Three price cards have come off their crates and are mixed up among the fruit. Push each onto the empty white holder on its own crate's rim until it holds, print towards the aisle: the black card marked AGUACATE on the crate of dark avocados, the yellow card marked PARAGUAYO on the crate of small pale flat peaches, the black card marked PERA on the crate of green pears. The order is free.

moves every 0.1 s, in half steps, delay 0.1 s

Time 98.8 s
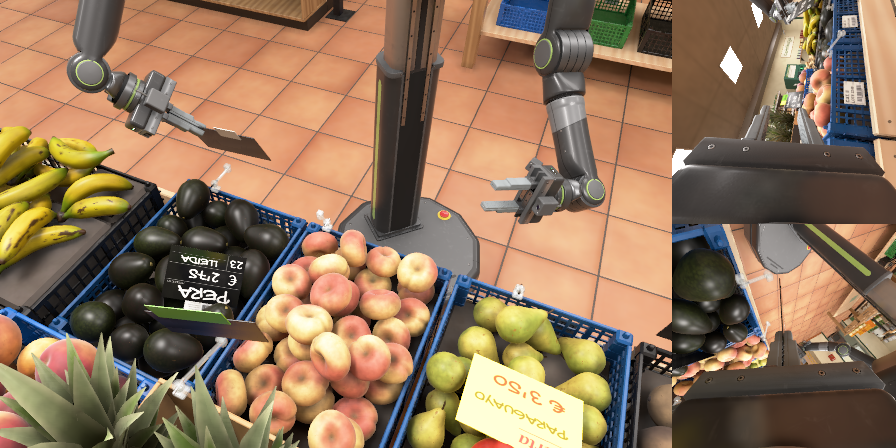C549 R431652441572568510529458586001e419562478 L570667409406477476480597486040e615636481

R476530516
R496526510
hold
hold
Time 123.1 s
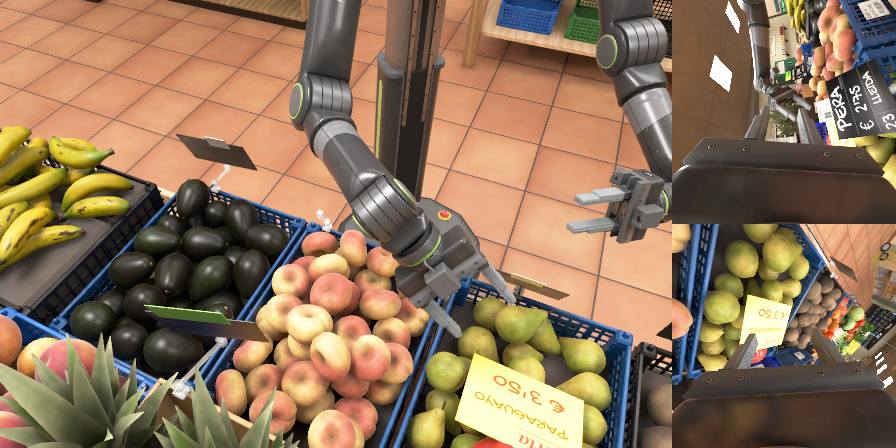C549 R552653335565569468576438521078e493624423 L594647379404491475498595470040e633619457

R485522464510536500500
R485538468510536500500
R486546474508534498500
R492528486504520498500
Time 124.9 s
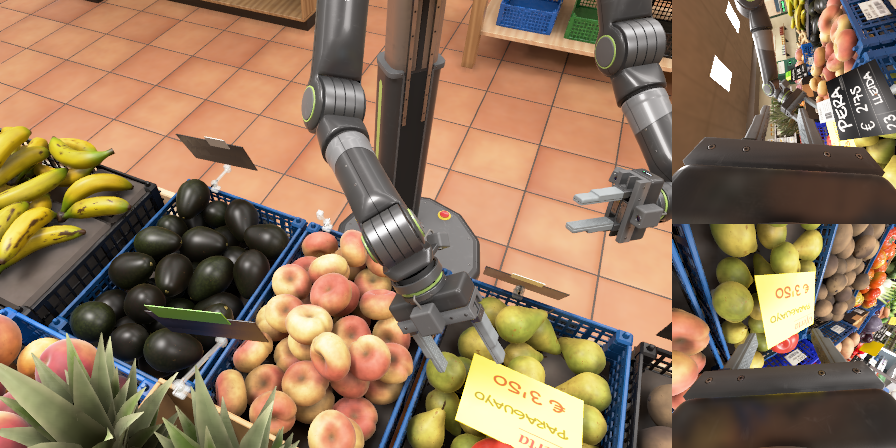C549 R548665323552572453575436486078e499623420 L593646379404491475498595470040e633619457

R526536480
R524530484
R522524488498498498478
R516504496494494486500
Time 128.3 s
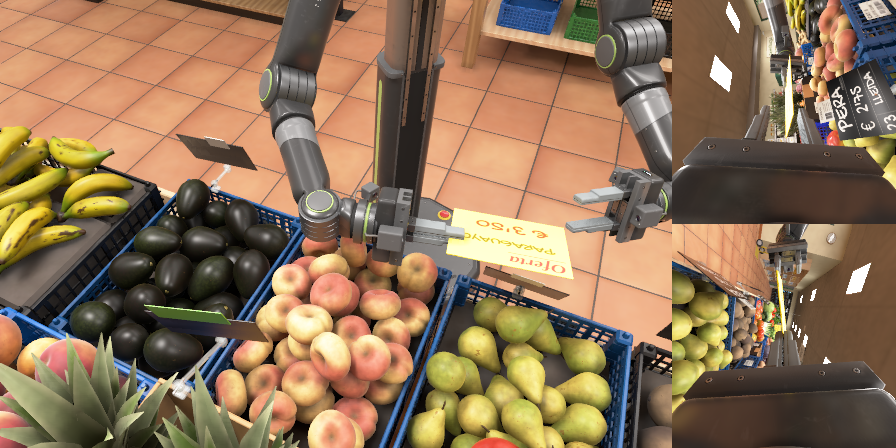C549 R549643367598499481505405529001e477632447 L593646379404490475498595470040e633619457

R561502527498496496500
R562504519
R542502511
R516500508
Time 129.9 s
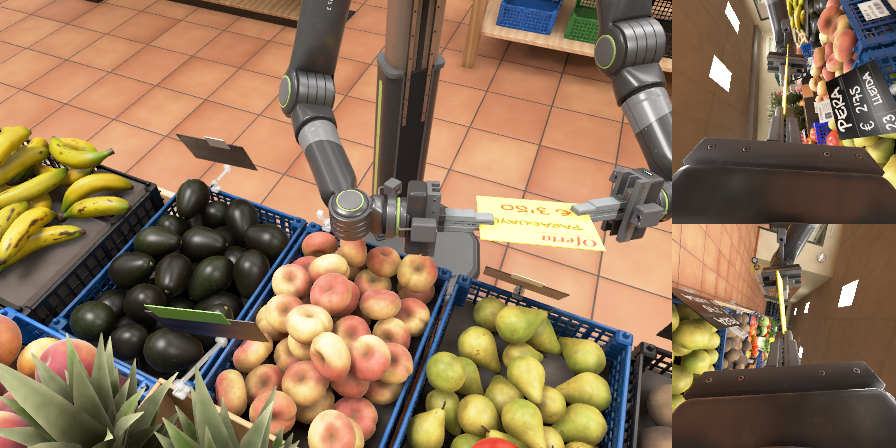C549 R560644372600498490501405530001e485636448 L594646379404491475499595470001e633620458

hold
hold
hold
R500500506500498502500 L496498508498502500500
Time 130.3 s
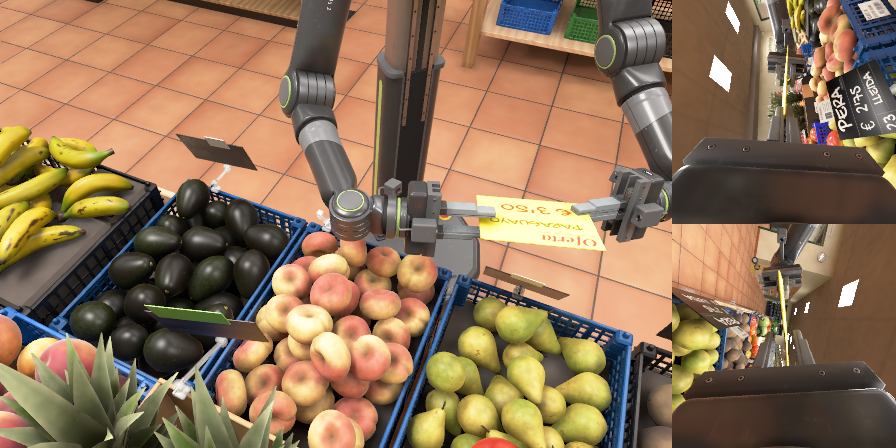C549 R561644372600498490501405530026e485636448 L594646379404491475499595470001e633620458

R492510524494490502500 L473508527494510494500
R483520542488480504500 L447520545488520490500
R461520547486476508500 L437524557486526488500
R445514543486476510500 L437524559486528488500
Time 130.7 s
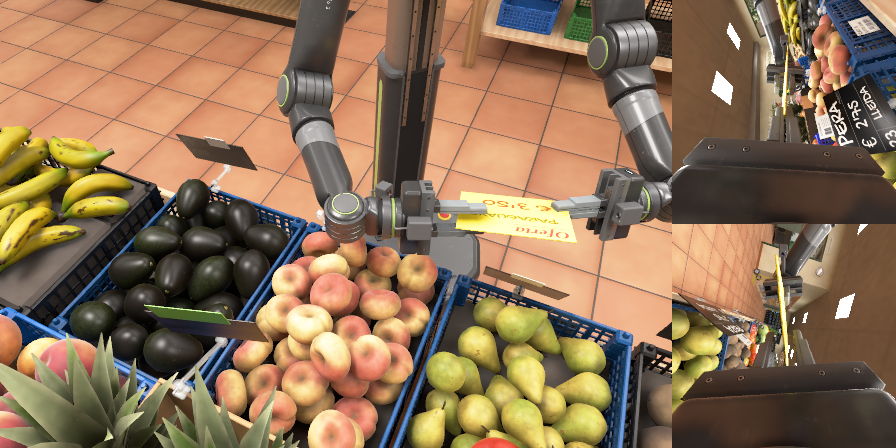C549 R558647378600501500501407535026e484636449 L586650385401494486500593464001e630621458

R447508537486476512500 L439524561486530490500
R465504535486476514500 L443522561484530490500
R507502534488480514500 L455518555486526492500
R541502533490484514500 L469512547490522494500
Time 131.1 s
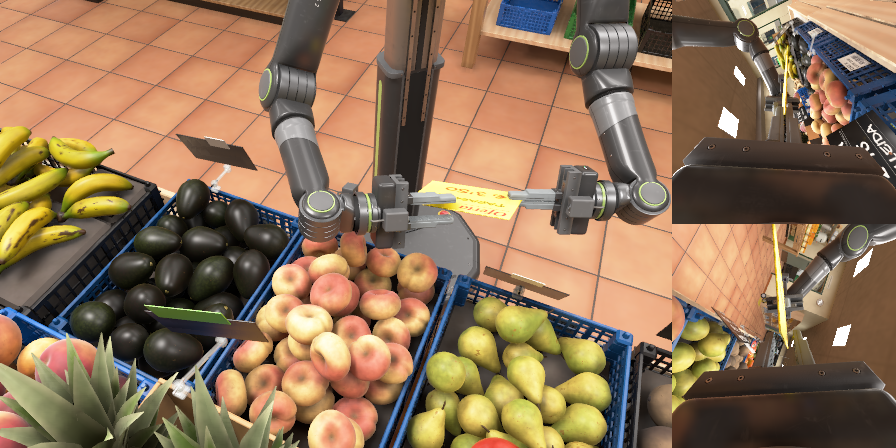C549 R548650386598511517503411545026e477633448 L572655397400502508498589454001e622622459

R538500523494490508500 L485504528
L496500512498504500500
hold
R498498500500500500474
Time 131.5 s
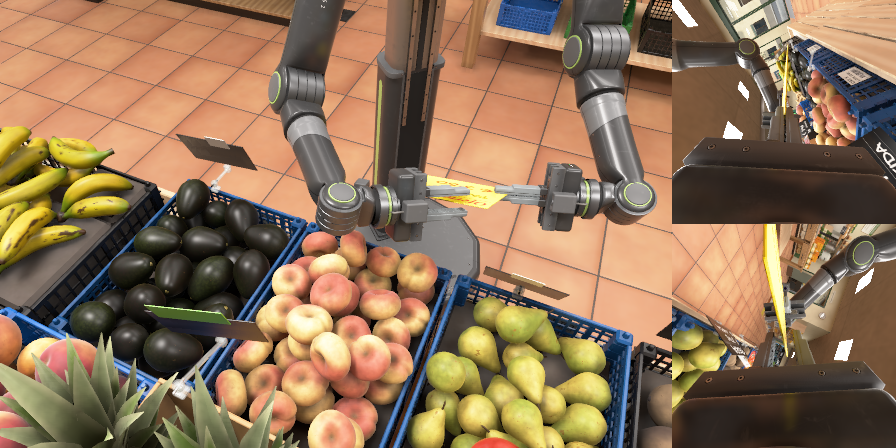C549 R554650389596517522504413548026e480634448 L569657401401504515496587451001e619622459

hold
hold
R502498504
hold
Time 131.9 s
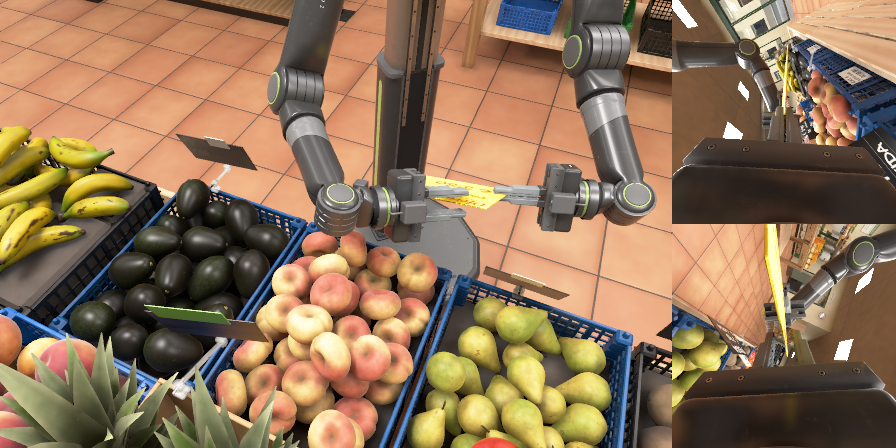C549 R553650389596517522504413548025e480634448 L569657401401504515496587451001e619622459

hold
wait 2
L500496504500500500539
hold
hold
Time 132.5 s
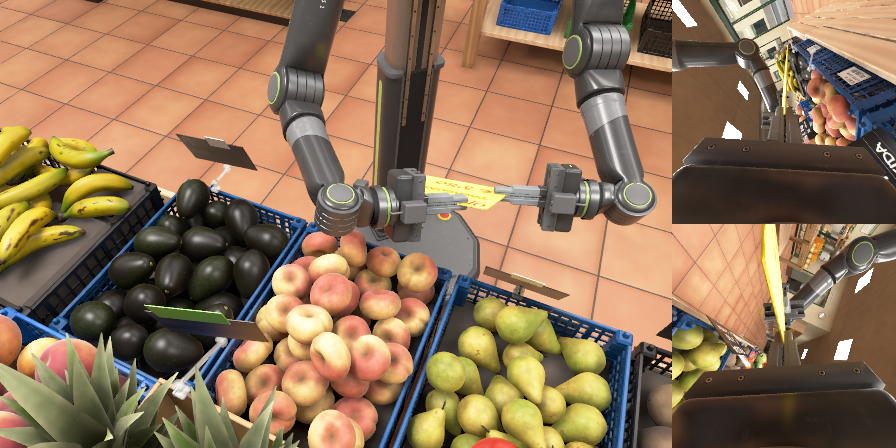C549 R553650389596516522504412548001e480634448 L569657401401505515497588452001e619622459

hold
hold
hold
hold
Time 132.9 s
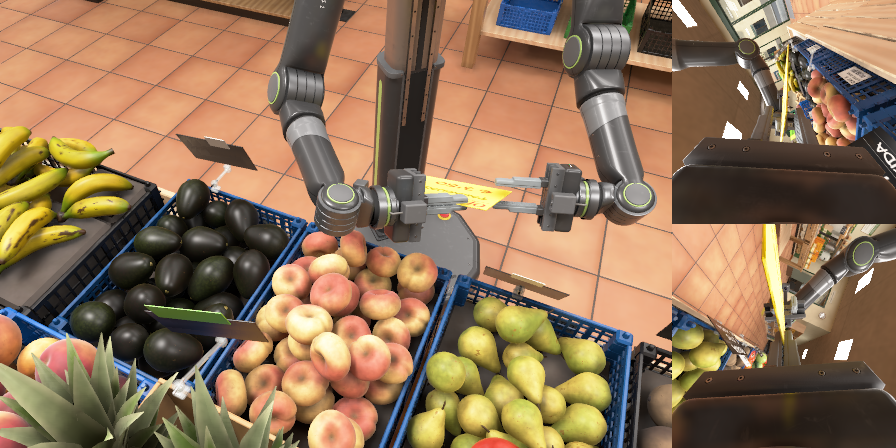C549 R553650389596517522504413548001e480634448 L569657401401504515496587452038e619622459

hold
R496498504
R474500508
R448500513
R434498515498500502500
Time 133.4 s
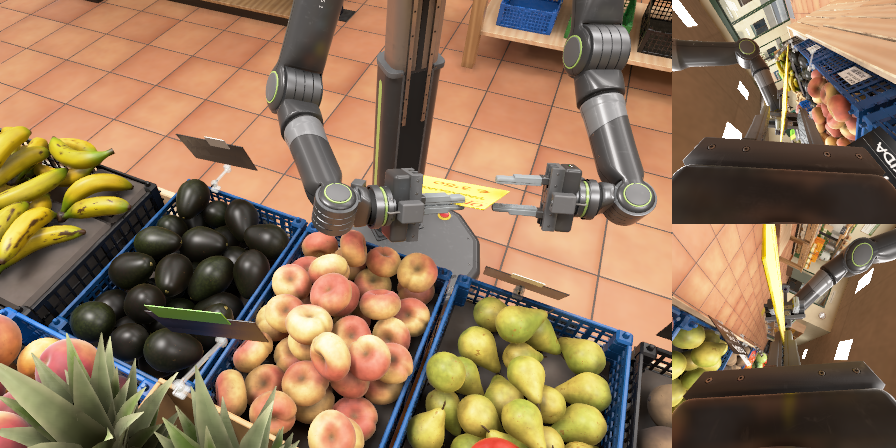C549 R551650390596517522504413548001e478634448 L569657401401504515496587452040e619622459

R430498517494500506500 L500496506
R422496519488500514500
R414492524482498520500
R410490526478498524500
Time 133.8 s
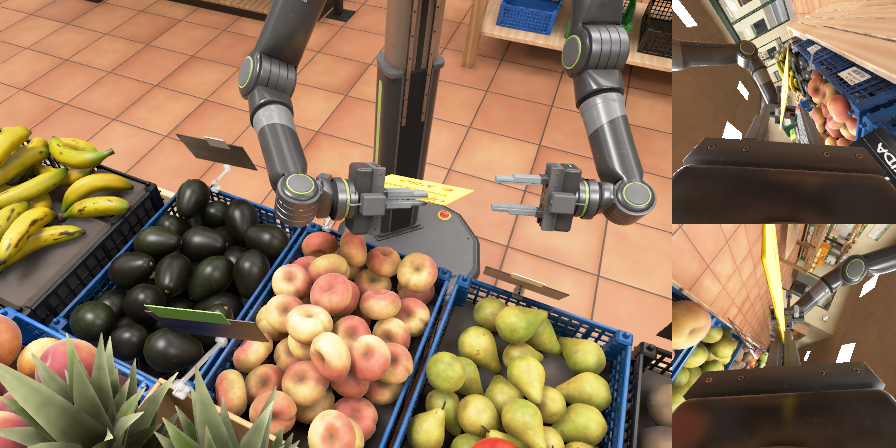C549 R535650393595523521509415552001e465628452 L569657401401504515496587452040e619622459

R410490526479498526500
R412492526479496526500
R414492524479496526500
R416496524479498526500
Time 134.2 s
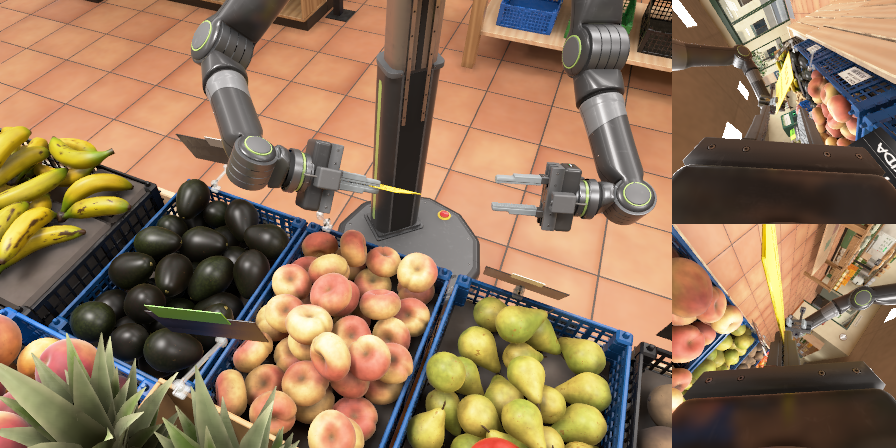C549 R515648397588544517523428566001e445615458 L569657401401504515496587452040e619622459

R420504522481498526500
R428522521478498524500
R438538519478498520500
R464548517486500512500
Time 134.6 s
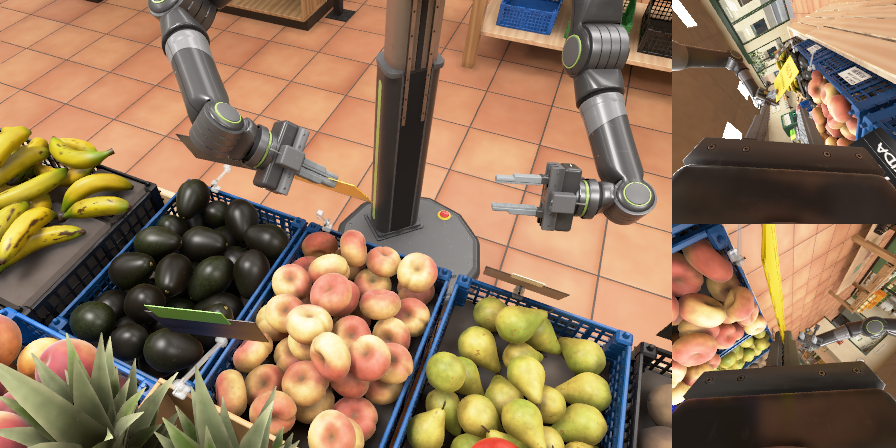C549 R497650401577563510535446577001e431598464 L569657401401504515496587452040e619622459

R490548514
R504530508
hold
hold
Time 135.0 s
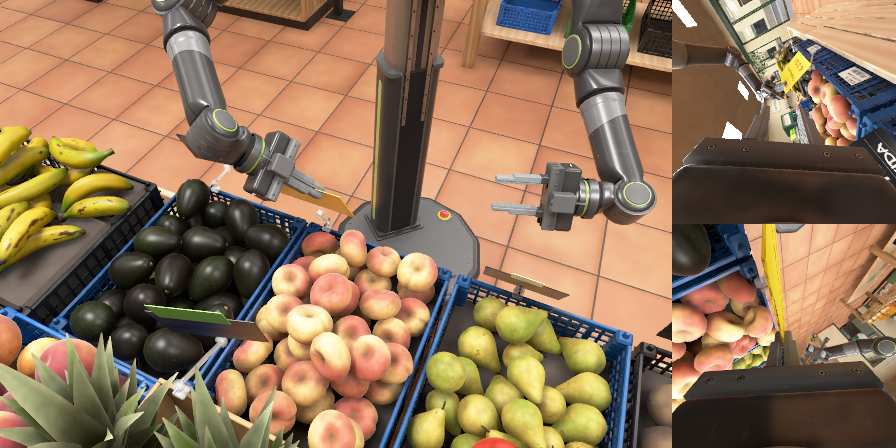C549 R492660404574567506537453580001e432601468 L569657401401504515496587452040e619622459

R500496504
hold
hold
L500498504
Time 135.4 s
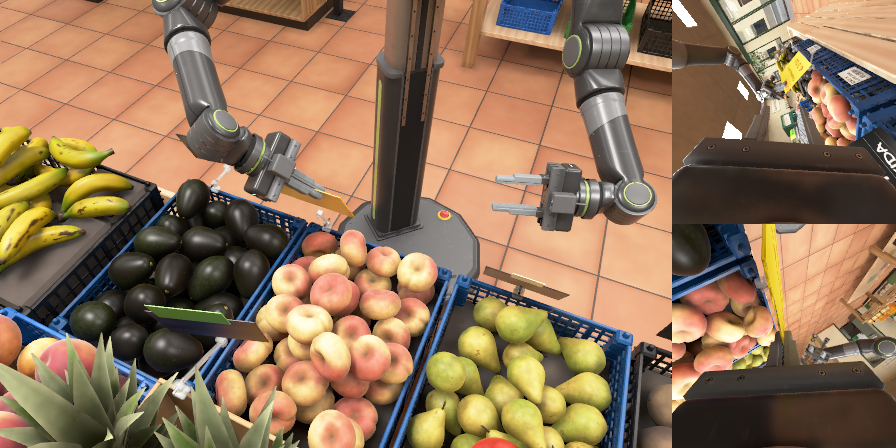C549 R492660404574567506537453580001e432600468 L569657401401504515496587452040e619622459

L500500504
hold
hold
hold
R502504504498500502500
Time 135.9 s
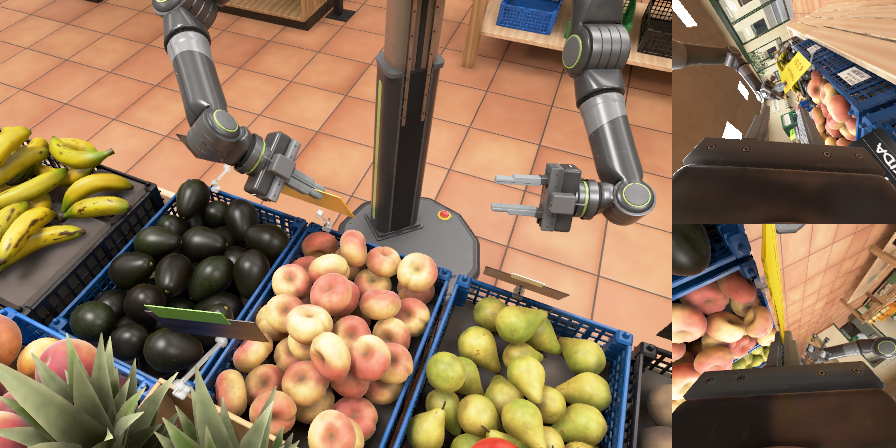C549 R492660404574567506537452580001e432600468 L569657401401504515496587452040e619622458

R504512506
R504514508
R504512508
R502512506
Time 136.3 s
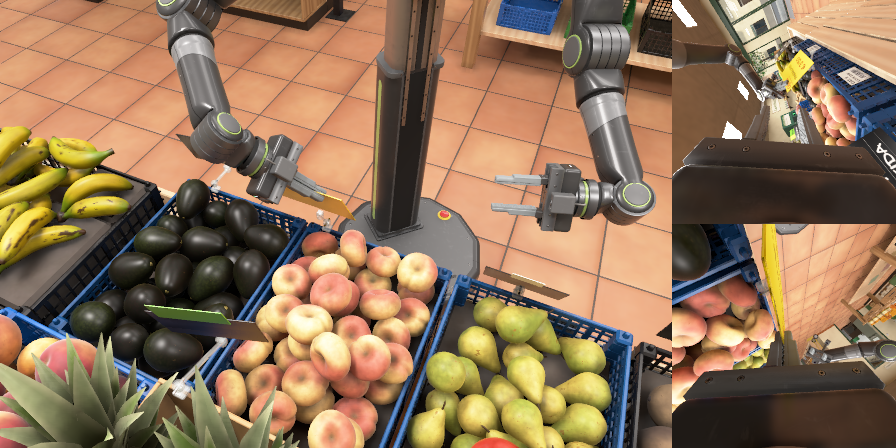C549 R493662405573568505538453580001e433602469 L569657401401504515496587452040e619622459

R502510504
R502510502
R502510502
R500506502498498502500
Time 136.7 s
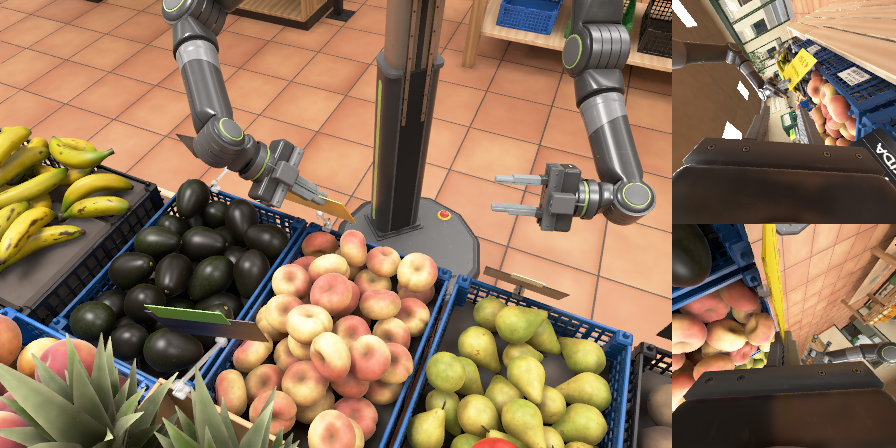C549 R493665405573568505537453580001e435605470 L569657401401504515496587452040e619622459

hold
hold
hold
R500504502
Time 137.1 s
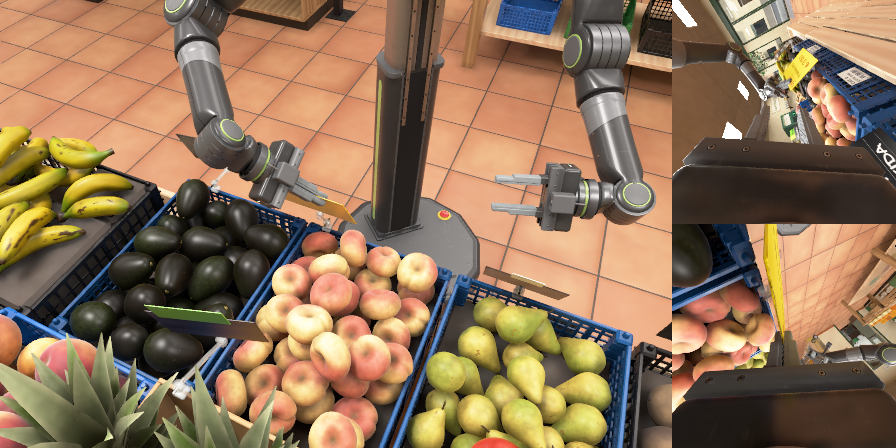C549 R493665405573568505537454580001e435606470 L569657401401504515496587452040e619622458

hold
R498506502 L502498502
hold
hold
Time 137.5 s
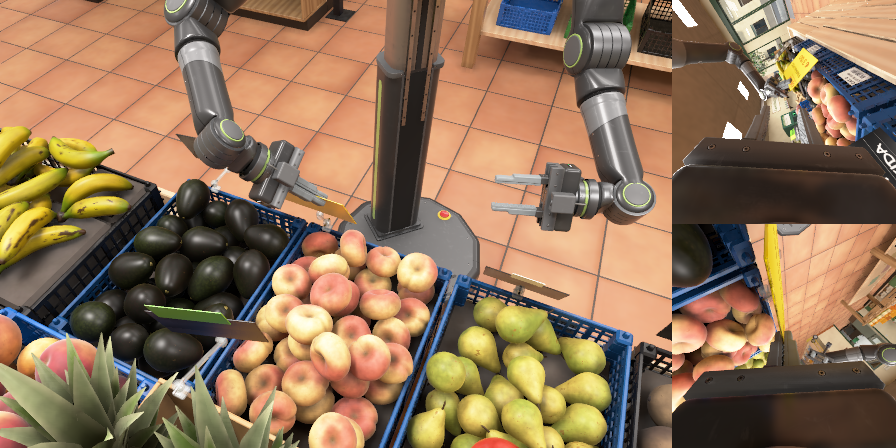C549 R493665405573568505537454580001e435606470 L569657401401504515496587452040e619621458

hold
R500504502
R500502502498500500523
hold
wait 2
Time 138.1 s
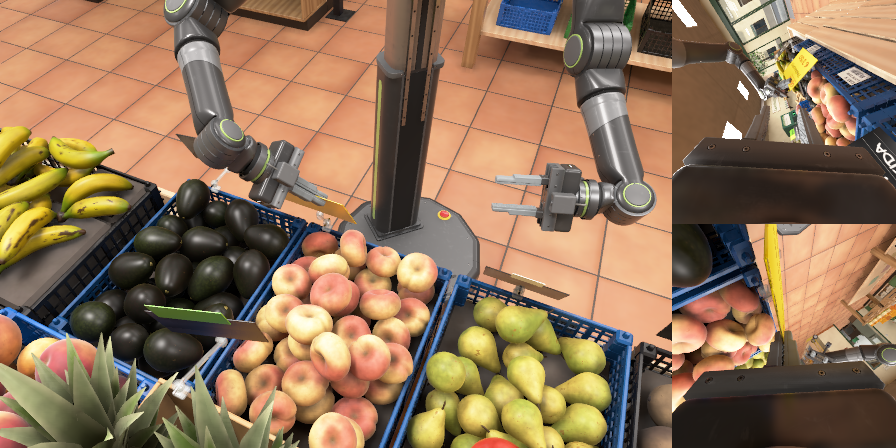C549 R493665405573568505537454581001e435606470 L569657401401504515496587452040e619621458

hold
hold
R502496504
hold
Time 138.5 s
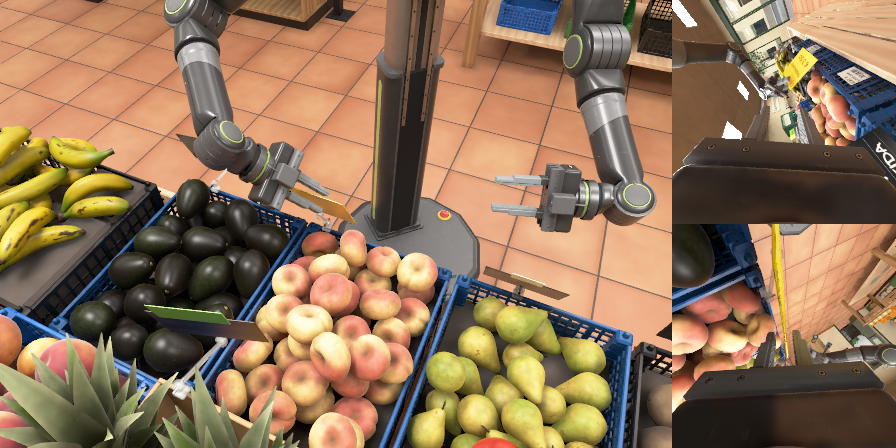C549 R493666405573568505537454581024e435606470 L569657401401504515496587452040e619622458

hold
hold
hold
R478474498
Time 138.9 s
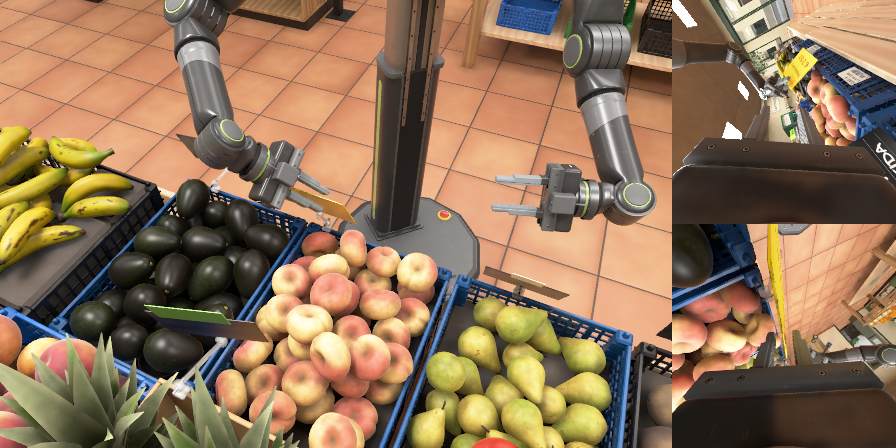C549 R493666405573568505537454581024e435606470 L569657401401504515496587452040e619622458

R456450495
R446440495
R448440497500500500512
R454438497
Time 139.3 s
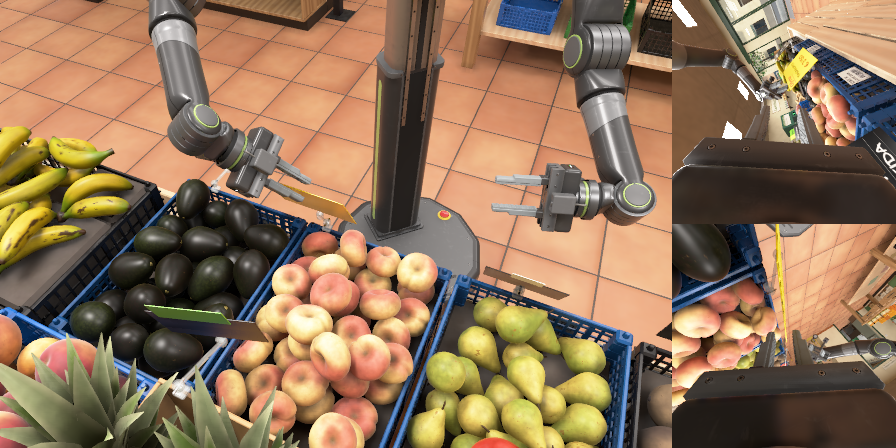C549 R484656403573568505537454581024e429594468 L569657401401504515496587452040e619622458

R458434499500500500526
R460430501
R464434501
R480460502
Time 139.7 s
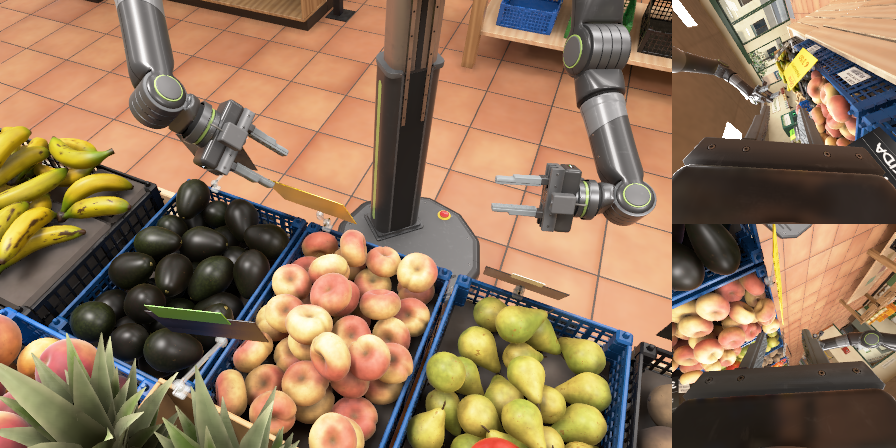C549 R474641402573568505537454581050e422571464 L569657401401504515496587452040e619622458

R494486504
R500496504
hold
hold
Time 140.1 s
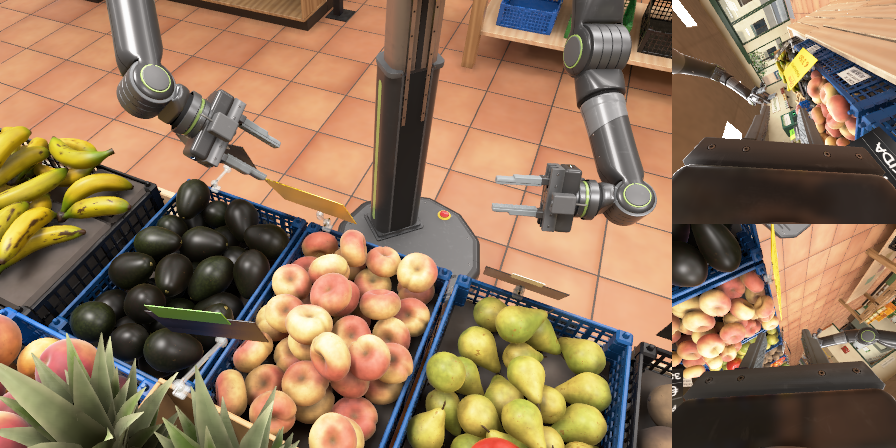C549 R472638402573568505537454581050e421562461 L569657401401504515496587452040e619622458

hold
hold
hold
hold
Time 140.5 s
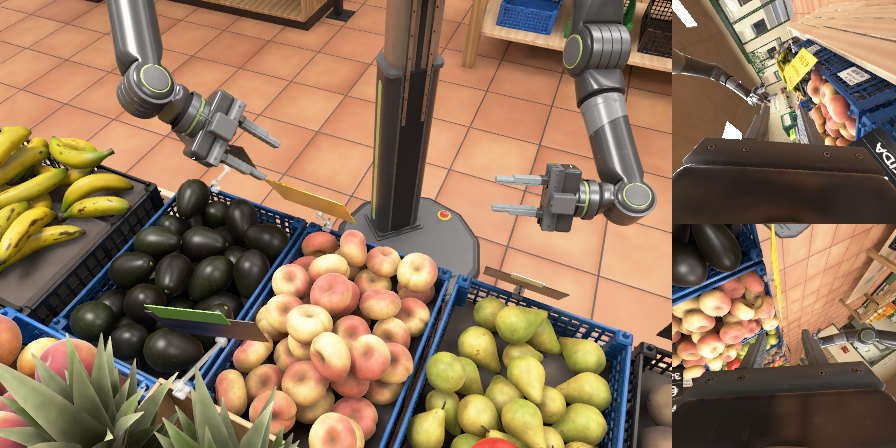C549 R472638402573568505537454581050e421562461 L569657401401504515496587452040e619622458

hold
hold
hold
hold
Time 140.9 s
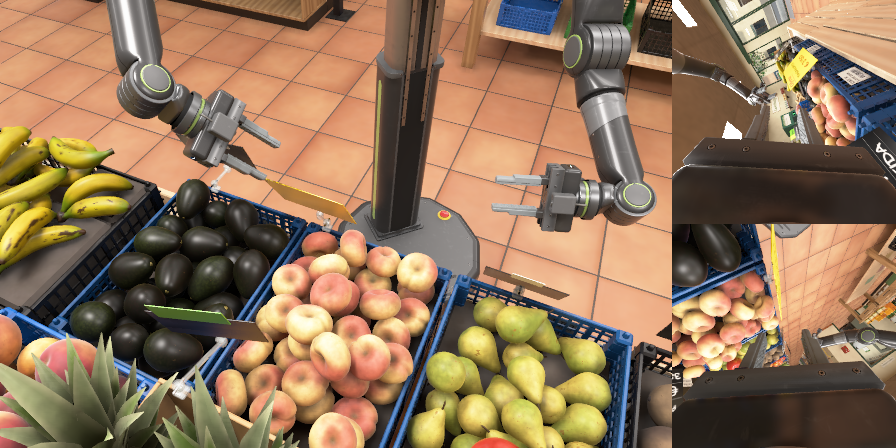C549 R472638402573568505537454581050e421562461 L569657401401504515496587452040e619622458

done
